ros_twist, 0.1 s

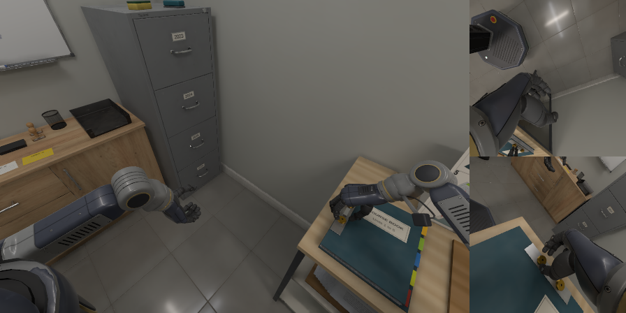R 493 -264 63, 0 0 -100, 18 98 0, 26, tips 15 27 124, 24 67 125, 6 67 126, -10 40 66, -21 39 59. L 446 217 102, 84 -34 -43, 43 -9 90, 47, tips 15 -16 124, 21 -78 125, 4 -78 125, -13 -78 122, -28 -80 109. Base. Camera 115 15 596, 73 14 -66, 19 -98 0

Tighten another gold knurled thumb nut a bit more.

right_twist: {linear: {x: 0.003, y: 0.000, z: -0.042}, angular: {x: 0.04, y: 0.01, z: 0.45}}
right_gripper: {position: 0.026}
right_thumb: {thumb_x: 0.000, thumb_y: 0.000, thumb_z: 0.000}
right_index: {index_x: 0.000, index_y: 0.000, index_z: 0.000}
right_middle: {middle_x: 0.000, middle_y: 0.000, middle_z: 0.000}
right_ring: {ring_x: 0.000, ring_y: 0.000, ring_z: 0.000}
right_little: {little_x: 0.000, little_y: 0.000, little_z: 0.000}
left_twist: {linear: {x: 0.000, y: 0.000, z: 0.000}, angular: {x: 0.00, y: 0.00, z: 0.00}}
left_gripper: {position: 0.047}
left_thumb: {thumb_x: 0.000, thumb_y: 0.000, thumb_z: 0.000}
left_index: {index_x: 0.000, index_y: 0.000, index_z: 0.000}
left_middle: {middle_x: 0.000, middle_y: 0.000, middle_z: 0.000}
left_ring: {ring_x: 0.000, ring_y: 0.000, ring_z: 0.000}
left_little: {little_x: 0.000, little_y: 0.000, little_z: 0.000}
cmd_vel: {linear: {x: 0.000, y: 0.000}, angular: {z: 0.00}}
